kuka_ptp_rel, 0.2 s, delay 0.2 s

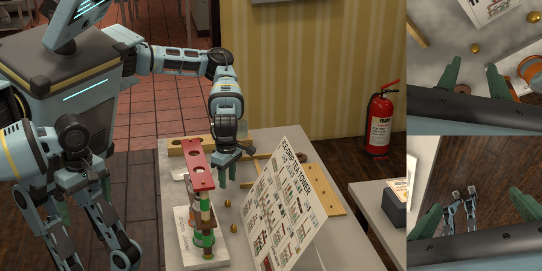R joints 116 58 -85 118 -82 97 -114, 420 -270 317, 0 0 -100, -10 -100 0, 110. L joints 94 52 -96 106 -104 76 -123, 449 268 101, -1 0 -100, 1 -100 0, 44. Torso joints 460. Base. Camera 1287 -881 1055, -55 68 -48, 80 60 -6

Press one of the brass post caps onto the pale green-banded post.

L: PTP_REL {A1 -0.19, A2 -0.15, A3 -0.16, A4 -0.15, A5 -0.44, A6 -0.14, A7 0.08}
